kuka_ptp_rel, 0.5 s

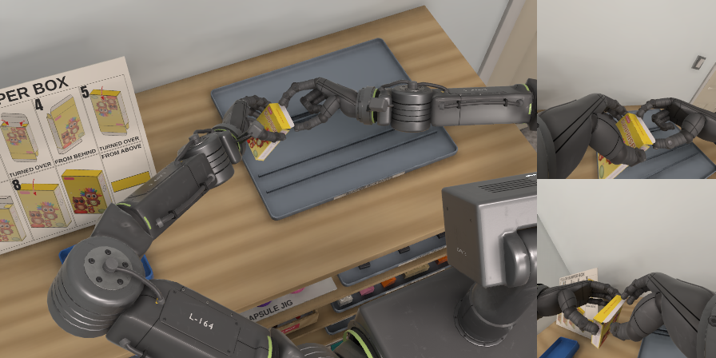R joints 85 45 -88 115 33 -23 122, 531 28 219, 1 91 -42, 99 6 15, 39, tips 13 14 104, 20 65 106, 5 65 105, -8 33 55, -18 33 50. L joints 130 48 -136 116 60 -6 117, 531 67 217, -2 -81 -58, -100 3 -1, 55, tips 13 -6 105, 18 -74 106, 4 -74 105, -11 -73 102, -23 -71 92. Torso joints 680. Base. Camera -112 394 1182, 47 -24 -85, -40 -91 3

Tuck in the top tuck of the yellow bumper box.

R: PTP_REL {A1 -8.74, A2 1.53, A3 7.98, A4 -3.03, A5 -13.65, A6 14.49, A7 -7.18}
R: GRIP(22.6)
R: SET_thumb({thumb_x 0.0, thumb_y 4.7, thumb_z 0.0})
R: SET_index({index_x 0.0, index_y -9.7, index_z 0.0})
R: SET_middle({middle_x 0.0, middle_y -8.6, middle_z 0.0})
L: PTP_REL {A1 0.02, A2 -0.06, A3 -0.11, A4 -0.09, A5 0.05, A6 0.12, A7 -0.02}
L: GRIP(40.3)
